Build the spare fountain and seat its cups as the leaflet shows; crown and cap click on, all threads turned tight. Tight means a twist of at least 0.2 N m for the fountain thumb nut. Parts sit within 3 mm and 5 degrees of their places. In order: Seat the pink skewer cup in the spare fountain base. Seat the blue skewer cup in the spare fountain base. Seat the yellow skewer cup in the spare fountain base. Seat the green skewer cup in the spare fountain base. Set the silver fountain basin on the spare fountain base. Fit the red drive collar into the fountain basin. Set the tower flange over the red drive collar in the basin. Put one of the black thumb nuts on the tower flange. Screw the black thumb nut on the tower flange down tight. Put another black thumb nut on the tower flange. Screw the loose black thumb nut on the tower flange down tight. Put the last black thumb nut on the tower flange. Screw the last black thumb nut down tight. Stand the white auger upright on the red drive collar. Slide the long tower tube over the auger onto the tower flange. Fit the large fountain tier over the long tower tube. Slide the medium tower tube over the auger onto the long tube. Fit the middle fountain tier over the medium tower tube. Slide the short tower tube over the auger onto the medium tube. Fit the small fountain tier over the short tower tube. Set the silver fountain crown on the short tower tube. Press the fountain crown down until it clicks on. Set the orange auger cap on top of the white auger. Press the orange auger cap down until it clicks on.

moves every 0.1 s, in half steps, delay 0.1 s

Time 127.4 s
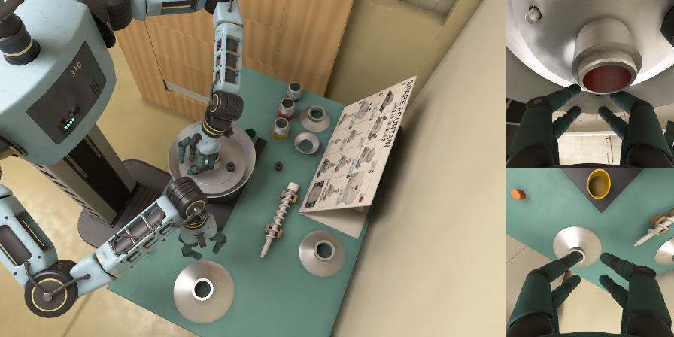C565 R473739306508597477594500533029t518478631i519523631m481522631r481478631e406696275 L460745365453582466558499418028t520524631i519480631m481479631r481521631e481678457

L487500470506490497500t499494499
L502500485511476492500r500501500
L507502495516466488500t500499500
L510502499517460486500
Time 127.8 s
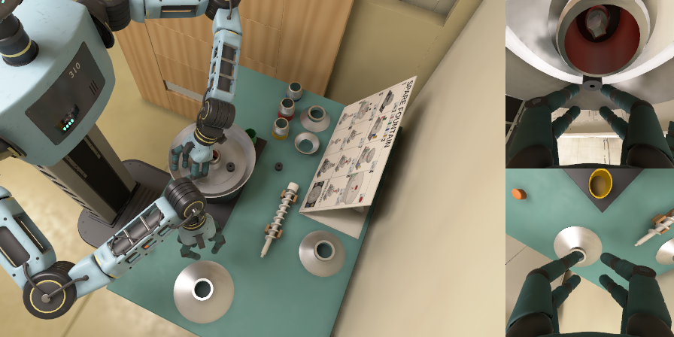C565 R472739305509597477595499533029t518478631i519523631m481522631r481478631e405696275 L456745359455583467561501421028t519522631i519478631m481478631r481523631e482679452

L507502499519458486500t500501500
L504500497520458484500
L504502497520458484500
L504502497520458484500
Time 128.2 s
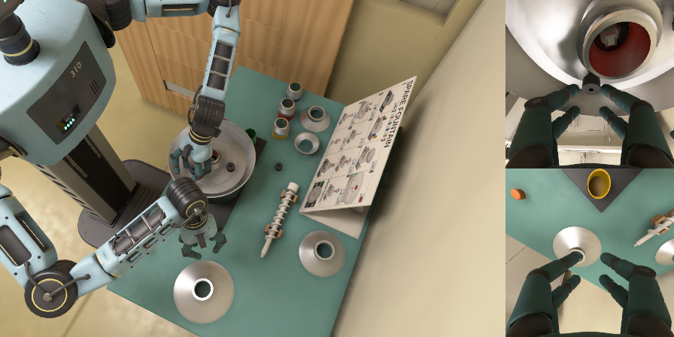C565 R473739306508597477594500533029t518478631i519523631m481522631r481478631e406696275 L458746359470589467578503437028t519522631i519478631m481478631r481523631e483676450

L505502498520456484500
L505502498519458486500e510484462
L505500498517464486500
L503500499513472489500
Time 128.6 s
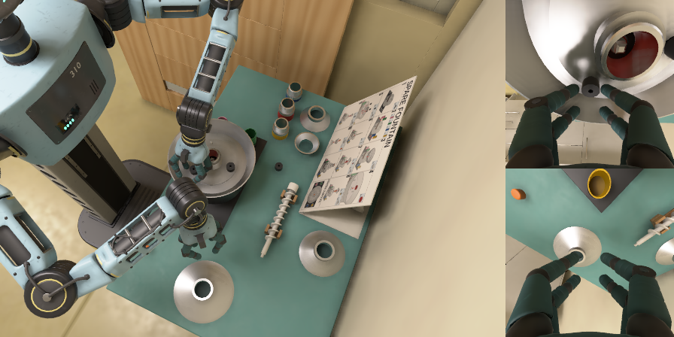C565 R473739306508597477594500533029t518478631i519523631m481522631r481478631e406696275 L460746359485595472591502458028t519523631i519478631m481478631r481523631e485674446

L500500500508482493500
hold
hold
hold
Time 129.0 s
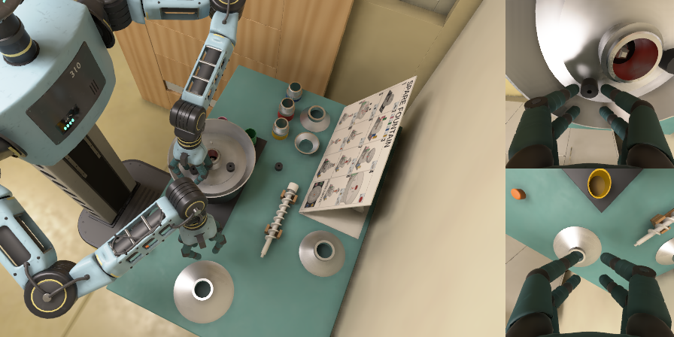C565 R473739306508597477594500533029t518478631i519523631m481522631r481478631e406696275 L461746359493597477595500470028t519523631i519478631m481478631r481523631e486672442

hold
Lt500496500i500505500m500506500r500495500
hold
Lt500496500i500505500
Lt500496500i500501500m500505500r500495500
